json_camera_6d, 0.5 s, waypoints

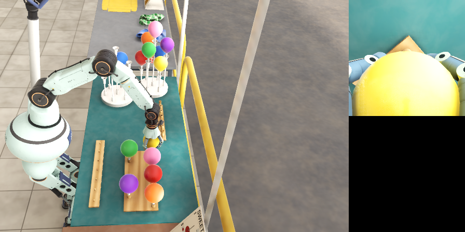R -132 167 1887, -8 76 65, 42 61 -67, 52, tips 0 -37 146, 28 16 145, -28 16 145. Base. Camera 1435, 8 -76 -65
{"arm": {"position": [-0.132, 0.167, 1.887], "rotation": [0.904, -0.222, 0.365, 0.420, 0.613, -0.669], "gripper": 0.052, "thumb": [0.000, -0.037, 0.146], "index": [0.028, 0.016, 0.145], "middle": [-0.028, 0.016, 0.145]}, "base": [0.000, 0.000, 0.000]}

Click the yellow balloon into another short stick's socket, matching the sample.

{"arm": {"position": [-0.128, 0.136, 1.861], "rotation": [0.905, -0.219, 0.365, 0.418, 0.615, -0.669], "gripper": 0.037, "thumb": [0.000, -0.031, 0.145], "index": [0.020, 0.011, 0.142], "middle": [-0.021, 0.012, 0.143]}, "base": [0.000, 0.000, 0.000]}
